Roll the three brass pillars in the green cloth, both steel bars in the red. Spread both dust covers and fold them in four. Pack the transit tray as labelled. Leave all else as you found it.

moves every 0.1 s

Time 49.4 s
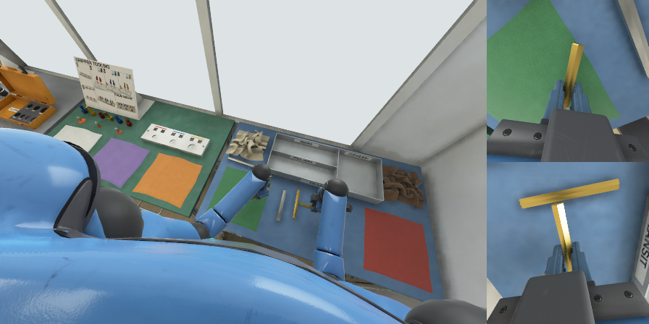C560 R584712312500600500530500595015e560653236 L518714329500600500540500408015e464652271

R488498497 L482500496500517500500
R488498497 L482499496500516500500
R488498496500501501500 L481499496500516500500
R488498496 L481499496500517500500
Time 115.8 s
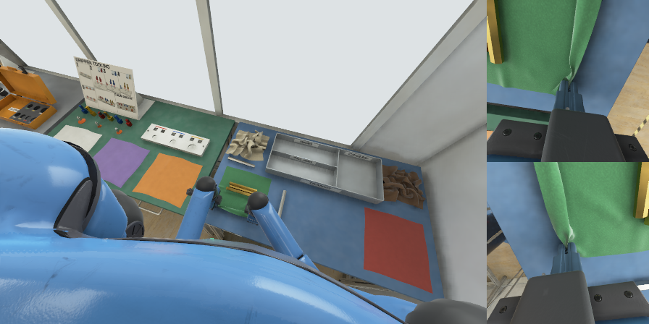C560 R515722304500600500532500595002e554653235 L467722319500600500469500405002e450652242

R500500499
R499501498 L500500499
R499501498 L499501497
R499502496 L499502496
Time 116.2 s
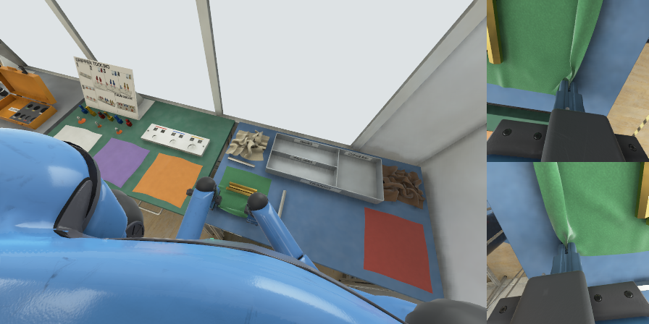C560 R515722303500600500532500595002e554653234 L466722319500600500469500405002e450651241

R498502494500500500514 L498502495500500500514
R498502495 L498502495
R499502496 L499501496
R499501497 L499501497
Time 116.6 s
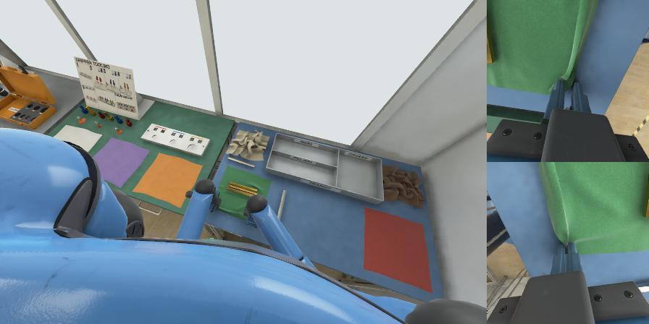C559 R514723301500600500532500595007e555653233 L466723317500600500469500405016e450651240

R499500498 L499500497
R498499497 L499499496
R498497495 L499498495
R498494494 L498495494
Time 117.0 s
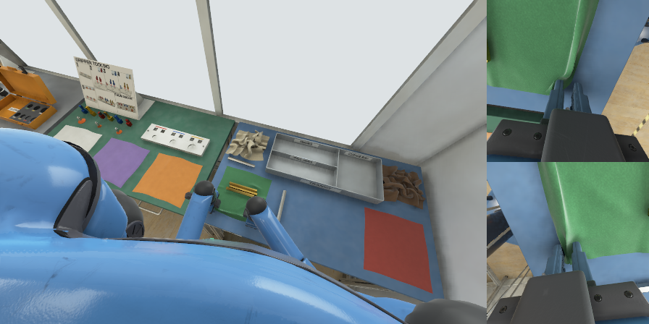C560 R513723299500600500532500595016e555653232 L465723315500600500469500405016e450651238

R499491494 L498491495
R499487496 L499486497
R499484499 L500484498
R500486500 L500487499
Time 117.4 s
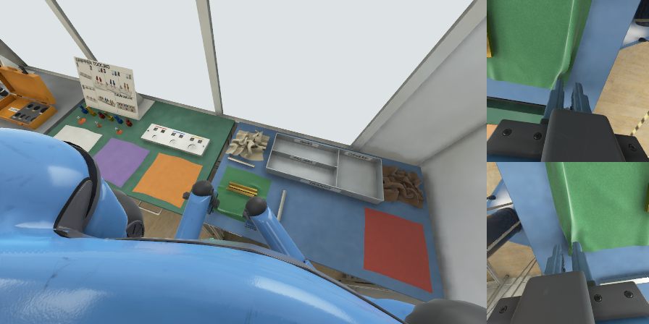C559 R513717298500600500532500595016e556653231 L465717314500600500469500405016e449650236

R500491500 L500491500
hold
hold
hold
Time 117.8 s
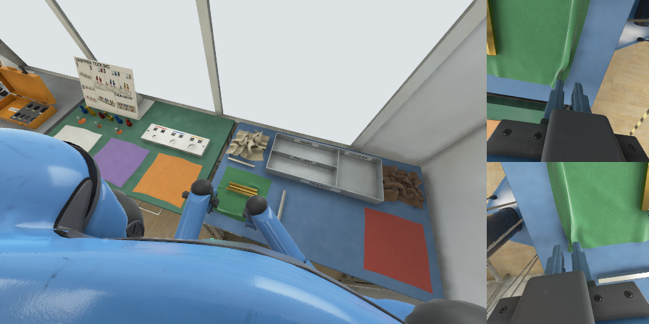C560 R513715298500600500532500595016e556653231 L465715314500600500469500405016e449650235

R502499505 L502499505
R504499512 L504499511
R506500521 L508500520
R508501529 L511501529
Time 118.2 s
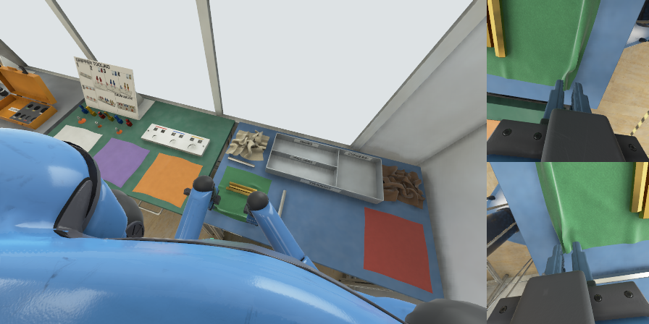C559 R515715303500600500532500595016e555653234 L467715319500600500469500405016e450651241

R510500538 L514500536
R512500543 L516500542
R513500545 L517500544
R514500545 L517500544
